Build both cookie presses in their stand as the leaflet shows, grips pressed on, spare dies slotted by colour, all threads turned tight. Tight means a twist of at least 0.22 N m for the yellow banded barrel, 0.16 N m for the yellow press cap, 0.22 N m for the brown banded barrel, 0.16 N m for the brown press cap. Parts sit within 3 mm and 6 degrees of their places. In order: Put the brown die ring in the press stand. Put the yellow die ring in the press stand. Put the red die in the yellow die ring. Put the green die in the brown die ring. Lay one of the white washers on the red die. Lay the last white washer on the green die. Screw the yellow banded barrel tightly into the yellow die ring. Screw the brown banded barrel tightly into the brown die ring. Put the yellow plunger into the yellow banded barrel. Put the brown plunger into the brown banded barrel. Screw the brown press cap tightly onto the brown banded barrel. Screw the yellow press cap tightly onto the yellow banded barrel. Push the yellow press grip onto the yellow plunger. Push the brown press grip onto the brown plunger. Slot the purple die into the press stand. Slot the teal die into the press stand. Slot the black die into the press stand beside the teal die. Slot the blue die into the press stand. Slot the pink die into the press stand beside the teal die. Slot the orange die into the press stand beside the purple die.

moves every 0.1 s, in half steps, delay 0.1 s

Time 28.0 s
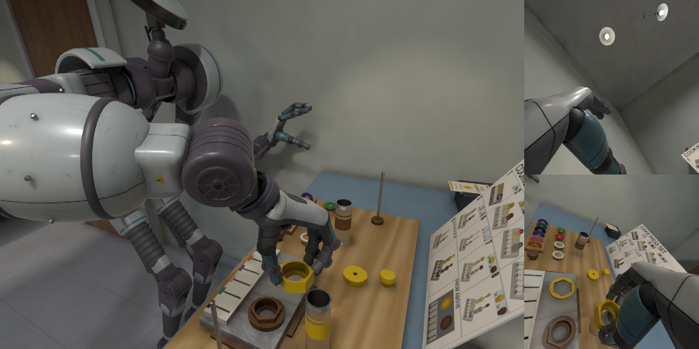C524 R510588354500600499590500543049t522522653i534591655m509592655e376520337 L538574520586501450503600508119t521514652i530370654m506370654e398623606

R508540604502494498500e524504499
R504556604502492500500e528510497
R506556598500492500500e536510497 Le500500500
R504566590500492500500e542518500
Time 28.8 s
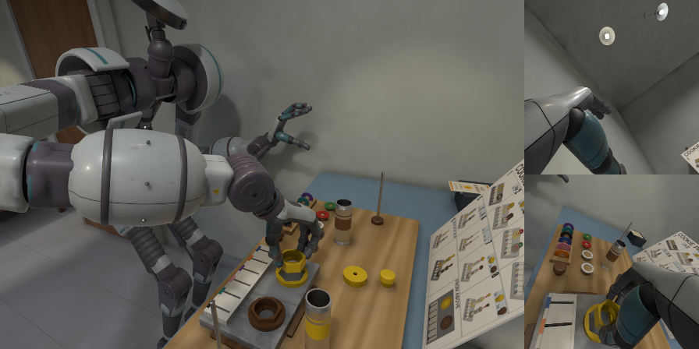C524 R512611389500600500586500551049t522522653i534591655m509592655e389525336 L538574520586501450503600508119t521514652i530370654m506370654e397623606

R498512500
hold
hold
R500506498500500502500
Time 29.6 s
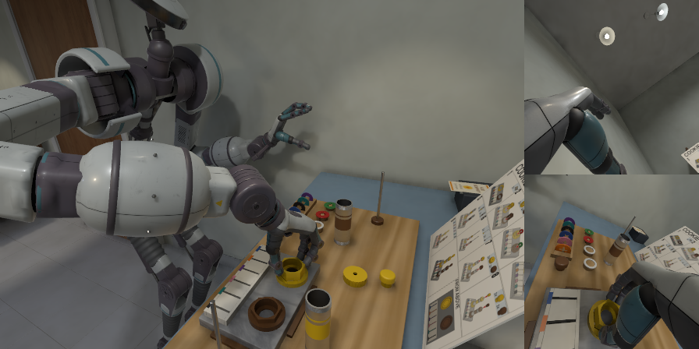C524 R512617389498600500586501550049t522522653i534591655m509592655e391527336 L538574520586501450503600508119t521514652i530370654m506370654e398623606

hold
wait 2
R500502500t501508499i500496499m500497499
R500504500t500501500i500499500m500499500
Rt500499500i500501500m500501500
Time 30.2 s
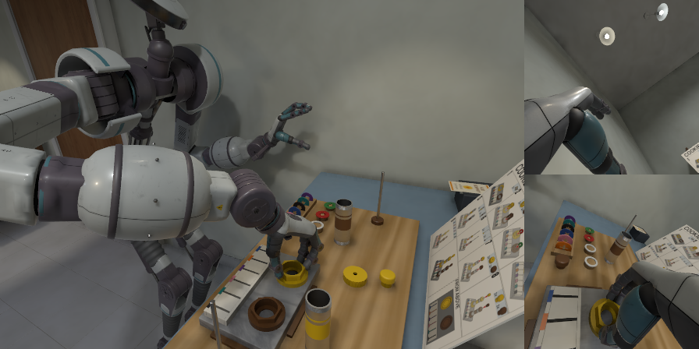C524 R512618389498600500586501550049t522522653i534591655m509591654e391528336 L538574520586501450503600508119t521514652i530370654m506370654e398623606

hold
Rt500500499i500502500m500502500
Rt500499500m500503501
Rt500496500i500505500m500507501
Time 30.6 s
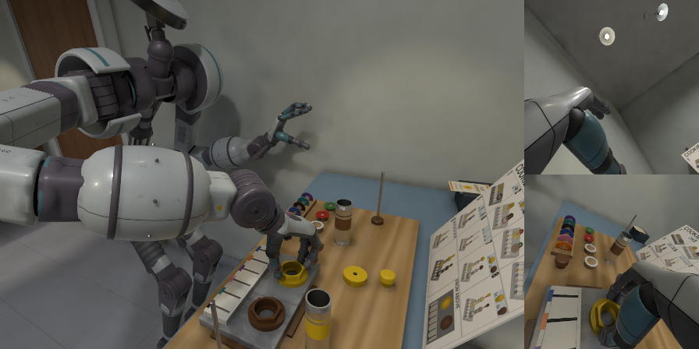C524 R512619389499600500586501550053t522519653i534593655m509592654e391528336 L538574520586501450503600508119t521514652i530370654m506370654e398623606

Rt500495500i500506500m500510501
Rt500497500m500511501
Rt500499500m500508500
R500496500t500504500i500498500m500498500
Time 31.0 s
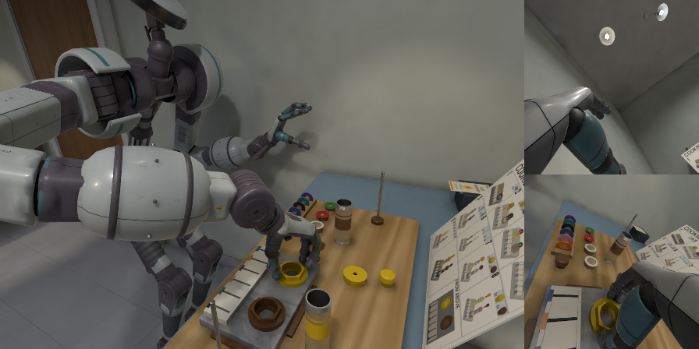C524 R512619389499600500586501550064t522515653i534599655m509601655e391528336 L538574520586501450503600508119t521514652i530370654m506370654e398623606

R500476502502502500500t500506500i500496500m500495500
R502452504502504500500i500496500e492478500
R509428520500510500500t499500500i500499500m500499500e500466500
R518418541500514498500t500503500i500498500m500498500e516464503
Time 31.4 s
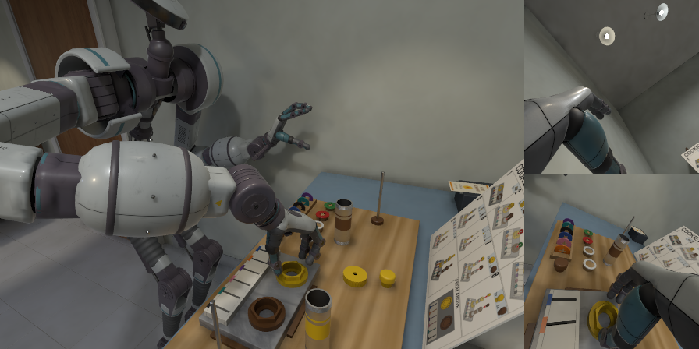C524 R512614389498600501587501549057t522520653i534596655m509598655e390527336 L538574520586501450503600508119t521514652i530370654m506370654e398623606

R529428565500516498500t500500501i500499500
R537442580500518498500t500502500
R542460592500518500500t500507499i500496499m500496499
R544472598500516498500t500501500i500501500m500498500e588482514
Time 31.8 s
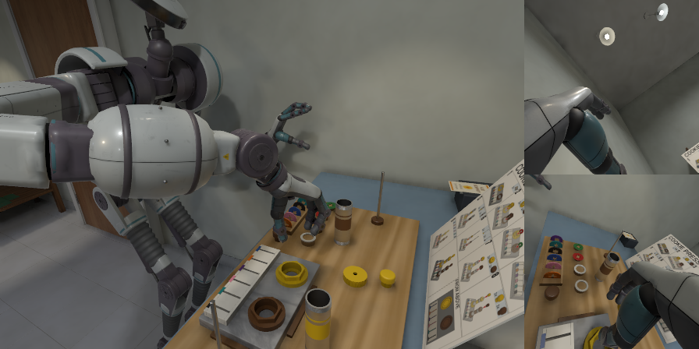C524 R517600401500600501592500539055t521521654i534595655m509597655e396520337 L538574520586501450503600508119t521514652i530370654m506370654e397623606

R546482602500516498500t500499500i500501500
R544486600500518498500
R544490602500518498500e601502526
R544494600500516498500e607502534
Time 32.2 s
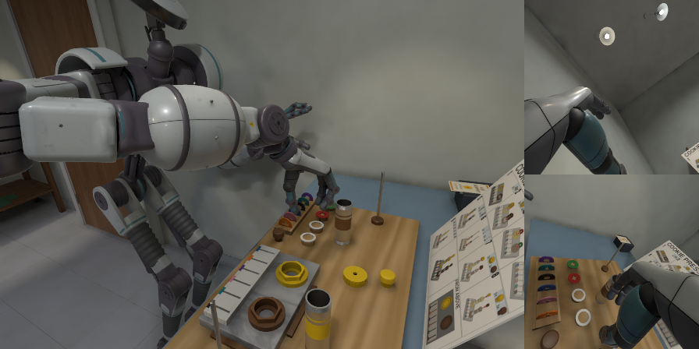C524 R526595421500600501596500528052t521522653i534594654m509595655e415518340 L538574520587501450503600508119t521514652i530370654m506370654e397623605

R546500600500516496500e608508540
R542512600500518498500e608520546
R542528596500518498500e606530550
R538546588500516498500e600540554
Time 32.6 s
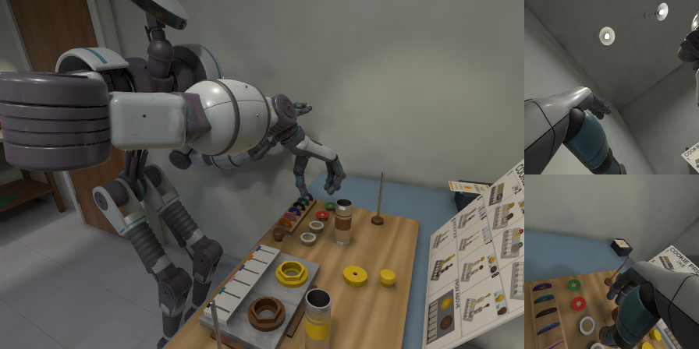C524 R535595442501600501599499516053t521522653i534595654m509595655e438520348 L538574520587501450503600508119t521514652i530370654m506370654e397623605

R527574567498516498500e580558547
R518582545498516496500e555564536
R507580522e529560523
R502560506500506498500e510546510
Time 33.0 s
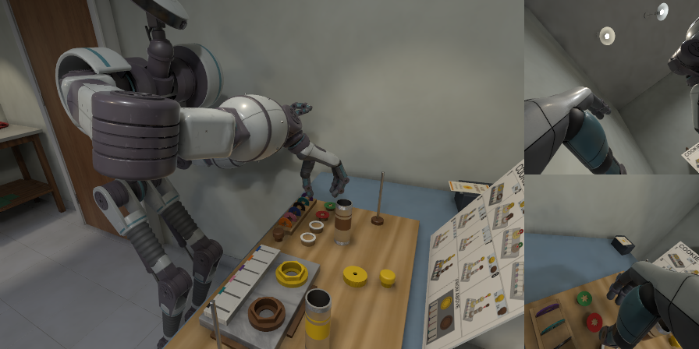C524 R542608456502600500600498504053t521522653i534595654m509595655e455530358 L538574520586501450503600508119t521514652i530370654m506370654e397623606

R500532498e500524502
hold
hold
hold
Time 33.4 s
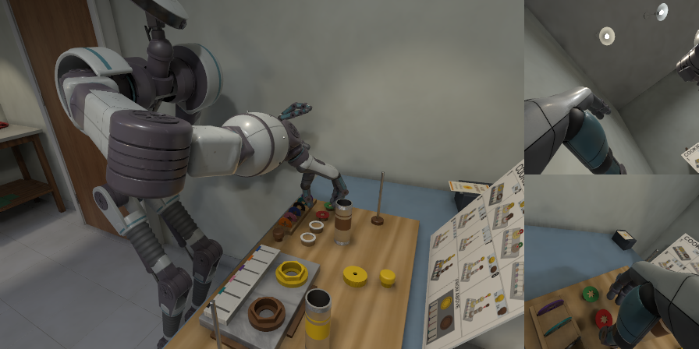C524 R542616457503600500600497501053t521522653i534595654m509595655e456536360 L538574520586501450503600508119t521514652i530370654m506370654e397623606

R502518498
R504538496
R502546496
R502538498t500502500i500499500m500498500e500522502
